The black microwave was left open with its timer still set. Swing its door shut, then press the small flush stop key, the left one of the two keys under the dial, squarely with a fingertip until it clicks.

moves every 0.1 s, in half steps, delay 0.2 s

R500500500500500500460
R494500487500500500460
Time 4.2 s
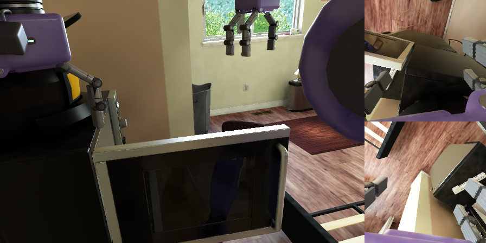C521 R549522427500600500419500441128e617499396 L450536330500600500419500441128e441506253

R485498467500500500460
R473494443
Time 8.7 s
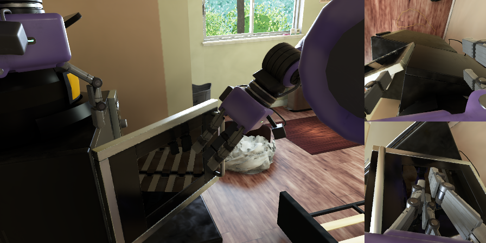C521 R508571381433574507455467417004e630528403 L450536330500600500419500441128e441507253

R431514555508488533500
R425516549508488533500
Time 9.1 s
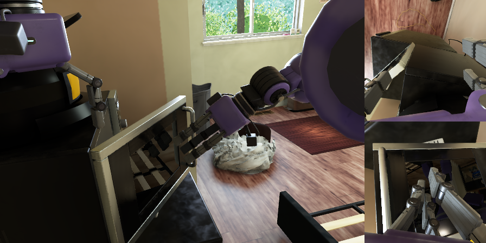C521 R494574394417555504472464411004e627535405 L450536330500600500419500441128e441506253

R412514531507488532500
R411514522509488530500
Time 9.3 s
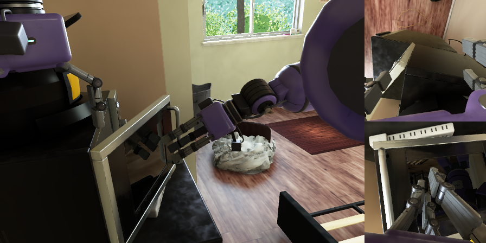C521 R487575398412548502478464409004e625538406 L450536330500600500419500441128e441506253

R416514516508490529500
R426512509505490525500
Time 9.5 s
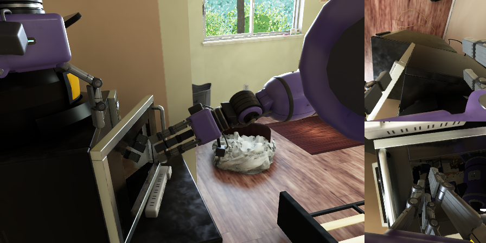C521 R475577402406534498489465407004e615547408 L450536330500600500419500441128e441506253

R439510503505492521500
R451506500503494515500
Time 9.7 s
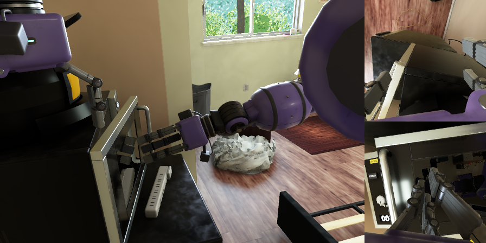C521 R466579404403525495497467406004e608552409 L450536330500600500419500441128e441506253

R459504497501498509500
R461500496
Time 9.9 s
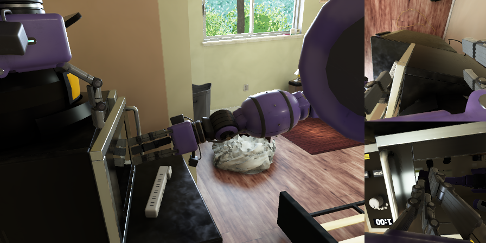C521 R460580404402518492502469405004e603555409 L450536330500600500419500441128e441506253

R457500493
R454500493
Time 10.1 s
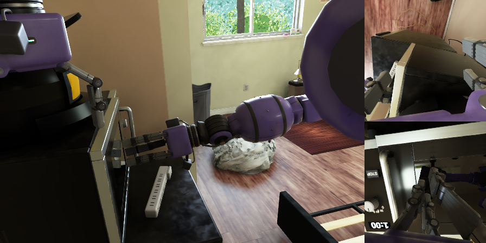C521 R458580404401514491504470405003e601558408 L451536330500600500419500441128e441506253

R461500493
hold
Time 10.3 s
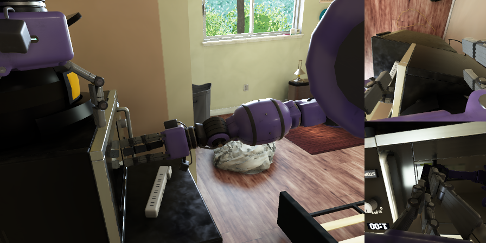C521 R457580403401513491504470405003e600560408 L451535330500600500419500441128e441506253

hold
R495498503497496492500
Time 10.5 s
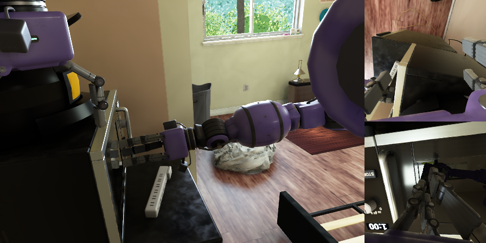C521 R456580403401512492504470405002e600561408 L451535330499600500419500441128e441506253

R528498512493492493540
R554500522492490496540
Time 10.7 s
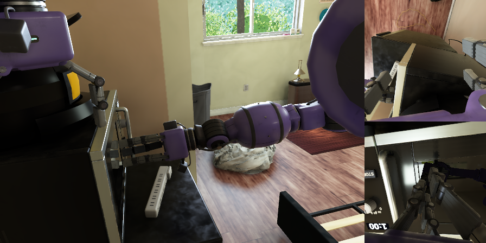C521 R456580403401512492505470405002e600562408 L451535330499600500419500441128e441506253

R560498524493490497540
R545500527494490499540
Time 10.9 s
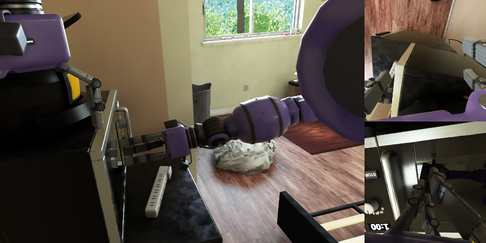C521 R458581405402513488507468405004e602552409 L450536330500600500419500441128e441506253

R527502525493490500540
R515502526493490500540
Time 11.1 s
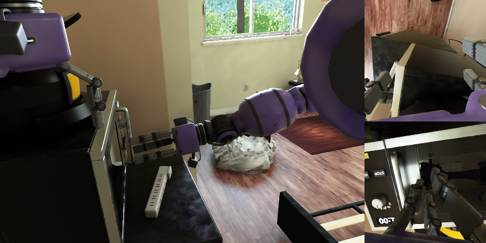C521 R467580408402512483512466407026e605541409 L451536330500600500419500441128e441506253

R508502526494490502540
R499502523494490502540
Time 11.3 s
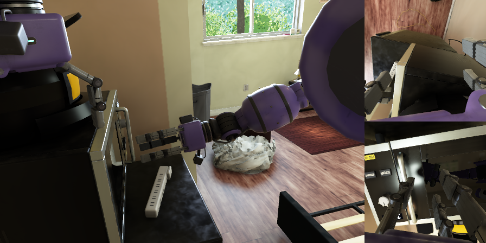C521 R469580411403511479515463408044e605539409 L450536330500600500419500441128e441506253

R489504520494490502540
R481500515495490503540
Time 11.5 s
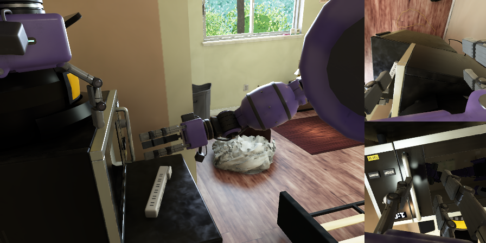C521 R470581414404510475519461410066e602538409 L450536330500600500419500441128e441506253

R480502509494490502533
R486500505
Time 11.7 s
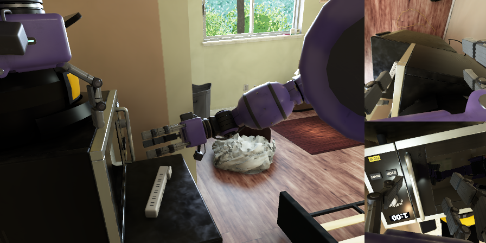C521 R469581416405508471523459412104e598539409 L450536330500600500419500441128e441506253

hold
hold
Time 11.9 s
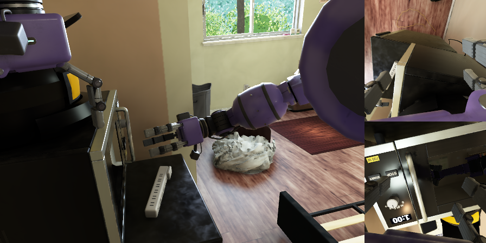C521 R466581417406507467527458413128e594539409 L450536330500600500419500441128e441506253

hold
R481502496
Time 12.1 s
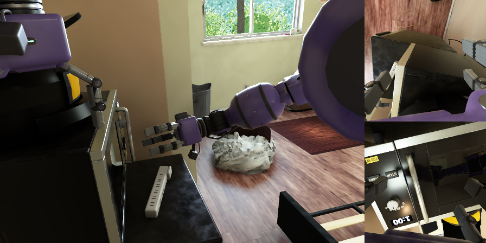C521 R466581417406507467527458413128e595539409 L450536330500600500419500441128e441506253

R459500494
R453500491
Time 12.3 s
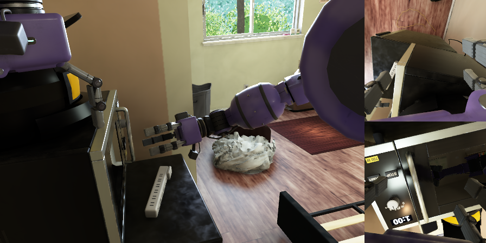C521 R466581417406507468526458413128e593539409 L450536330500600500419500441128e441506253

R457500493
R464500493
